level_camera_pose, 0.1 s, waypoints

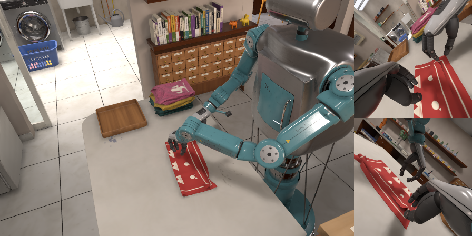R 17 853 966, -29 94 -21, -82 -35 -46, 21, tips 15 29 124, 21 64 125, 4 64 126. L -50 834 852, 0 100 0, 64 0 -77, 23, tips 15 -28 124, 21 -66 126, 4 -66 125. Base. Camera 899, -4 61 79, 100 7 0
R504713491471594479418465454021t500500500i500500500m500500500 L488708463500600500564500423023t500500500i500500500m500500500 B500500500

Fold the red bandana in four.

R505714492469593479419463454021 L487710465499600500560501420023t500499500m500501500
